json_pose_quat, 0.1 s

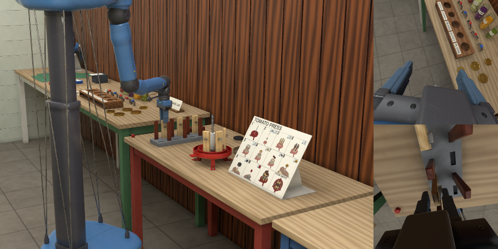R 467 -195 889, -1 0 -100, -43 -90 0, 28. L 460 512 1196, 53 41 -74, 62 -79 0, 94. Base. Camera -2069 -2100 1673, 80 55 -25, 57 -82 0
{"right": {"position": [0.467, -0.195, 0.889], "rotation": [0.001, 0.975, -0.220, -0.003], "gripper": 0.028}, "left": {"position": [0.460, 0.512, 1.196], "rotation": [0.117, -0.883, -0.303, -0.338], "gripper": 0.094}, "base": [0.000, 0.000, 0.000]}

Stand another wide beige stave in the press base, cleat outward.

{"right": {"gripper": 0.000}}
